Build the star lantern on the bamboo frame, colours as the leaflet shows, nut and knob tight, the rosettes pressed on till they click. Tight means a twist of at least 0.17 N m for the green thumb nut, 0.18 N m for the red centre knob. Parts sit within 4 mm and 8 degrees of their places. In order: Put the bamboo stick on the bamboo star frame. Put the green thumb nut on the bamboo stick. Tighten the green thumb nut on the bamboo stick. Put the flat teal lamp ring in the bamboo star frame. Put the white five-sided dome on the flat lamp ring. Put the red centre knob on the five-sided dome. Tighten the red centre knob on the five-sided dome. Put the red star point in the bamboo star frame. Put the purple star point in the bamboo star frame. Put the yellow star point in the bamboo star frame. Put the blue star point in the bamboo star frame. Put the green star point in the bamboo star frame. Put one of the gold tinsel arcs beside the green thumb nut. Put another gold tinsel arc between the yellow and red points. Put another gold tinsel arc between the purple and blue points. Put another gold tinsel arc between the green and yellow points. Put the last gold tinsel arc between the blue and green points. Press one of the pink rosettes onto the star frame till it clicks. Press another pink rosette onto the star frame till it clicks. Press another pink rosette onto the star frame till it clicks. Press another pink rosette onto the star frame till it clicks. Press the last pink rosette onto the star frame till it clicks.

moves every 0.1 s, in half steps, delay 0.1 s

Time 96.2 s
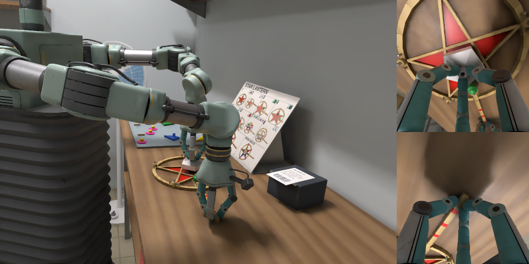C516 R514598414500600500404500472006t500483646i506506643m494506643e449522390 L500587481500600500591500542013t500515646i512493645m488493646e480512547

L497512501
L497512501
L497512501
L497512501
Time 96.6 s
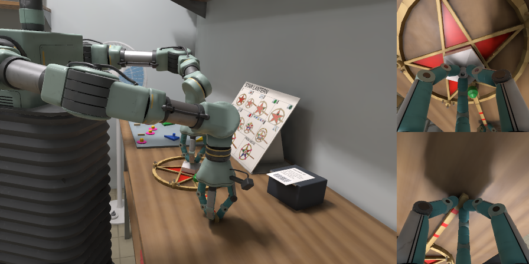C516 R514598414500600500404500472006t500483646i506506643m494506643e449522390 L500590482500600500591500542013t500515646i512493645m488493646e480513547

L497510501
L497510501
L499508502
hold
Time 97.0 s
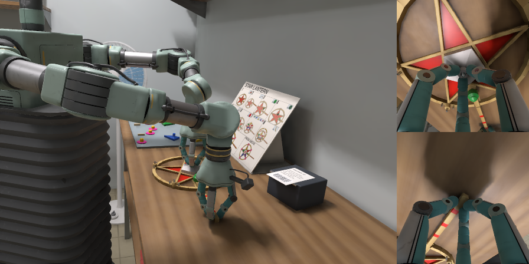C516 R514598414500600500404500472006t500483646i506506643m494506643e449522390 L500592482500600500591500542013t500515646i512493645m488493646e480515547

L497498501t500492496i493506496m508505496
Lt500491496i492506496
hold
hold
hold
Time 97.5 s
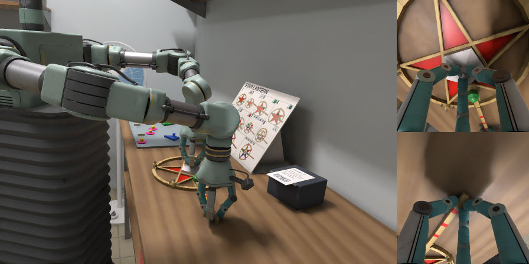C516 R514598414500600500404500472006t500483646i506506643m494506643e449522390 L500592481500600500591500542013t500515646i512493645m488493646e480515547

hold
L499498502t500493497i494505497m506504497
L499496502500502500500t500498499i498502499m502502499
Lt500501500i501500500m499500500
Rt500515492m503494498 L499494502500500500500t500502500i502499500m498499500
L497484501t500503500i503498500m497498500
L498472504t500504500i504498500m496498500
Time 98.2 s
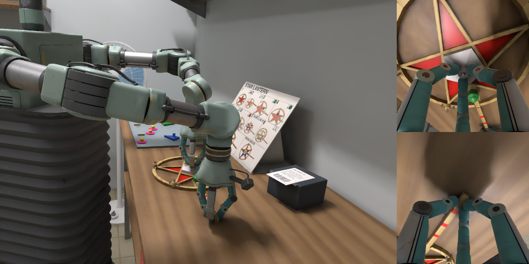C516 R514598414500600500404500472006t500483646i506506643m494506643e449522390 L500592482500600500591500541017t500517647i514492646m486492646e480515547

L497458519t500509500i508495500m492495500
L500452540i507495501
L500458576i506496501m495497501
L502470606500498500500t500502500m497498501
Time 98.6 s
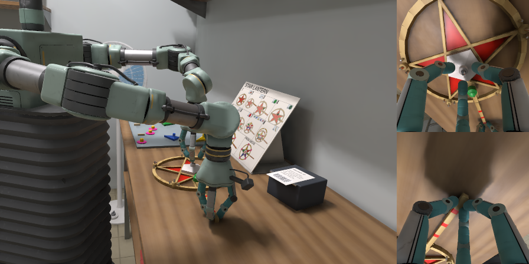C516 R514598413500600500404500471006t500483646i506506643m494506643e449522390 L500586485500600500591500542034t500526647i521488646m479488646e480511550

L503484627
L502492633
L502496633
L502498633
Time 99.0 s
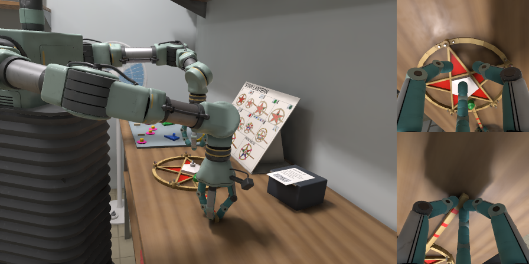C516 R514598414500600500404500472006t500483646i506506643m494506643e449522390 L501583506500600500591500542037t500527647i523487646m477487647e476508567

L502498633
L502500633
L503500631
L503500631500498500500
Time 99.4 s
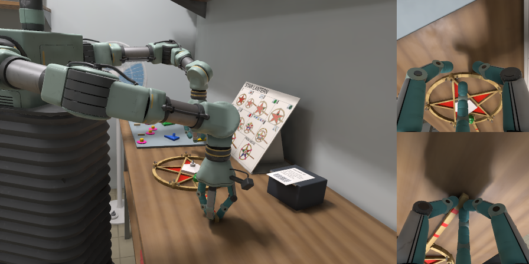C516 R514598414500600500404500472006t500483646i506506643m494506643e449522390 L502583528500600500591500542037t500527647i523487646m477487647e467508585

L503498631
L503498631
L503498631
L503498631e447500552
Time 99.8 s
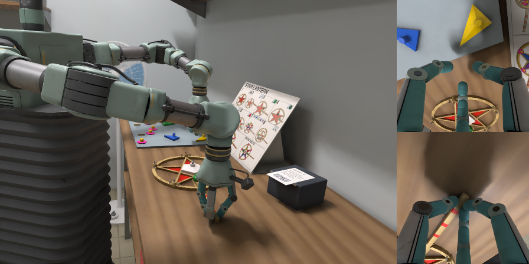C516 R514598414500600500404500472006t500483646i506506643m494506643e449522390 L503584551500600499590500543037t500527647i523487646m477487647e456509600

L503498631e447498547
L503498631
Rm504494497 L503498631
L502500629501498498500
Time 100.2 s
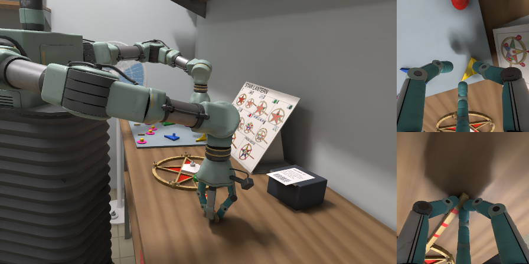C516 R514598414500600500404500471006t500483646i506506643m494506643e449522390 L504584574500600499590500543037t500527647i523487646m477487647e446509609

L501502614
L501504597
L501508570
L501512547502500501500
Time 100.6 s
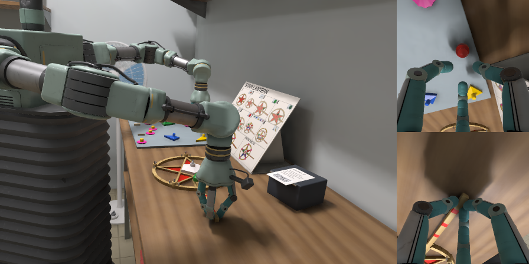C516 R514598414500600500404500471006t500483646i506506643m494506643e449522390 L505585593501600499590500544037t500527647i523487646m477487647e439511615

L498510526
hold
hold
hold
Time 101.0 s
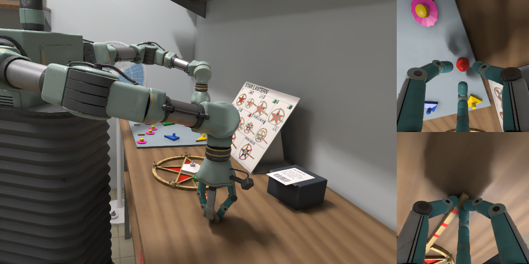C516 R514598414500600500404500471006t500483646i506506643m494506643e449522390 L505587598500600500590500544037t500527647i523487646m477487647e438512615

hold
hold
hold
L498494495
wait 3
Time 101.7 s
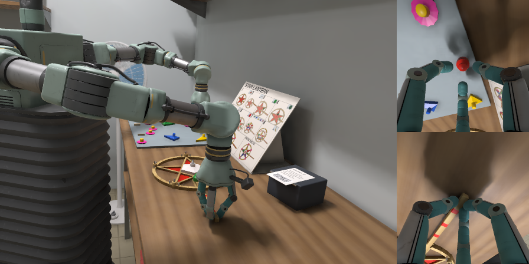C516 R514598414500600500404500471006t500483646i506506643m494506643e449522390 L505587597500600500590500544037t500527647i523487646m477487647e438511615

hold
L496516498t500498499i497502499m503502499
L496534498t500494498i493504497m508504497
L496548498t500498499i498501499m503502499
L498544499t500496499i495503498m506503498
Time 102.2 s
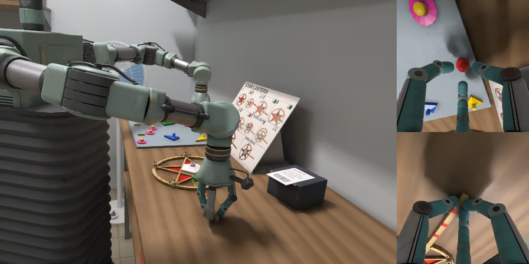C516 R514598414500600500404500471006t500483646i506506643m494506643e449522390 L505589597500600500590500544032t500524646i520488645m480488646e438512615

L498528499t500502502i503498502m496498502
L498512499
Lt500503501
hold
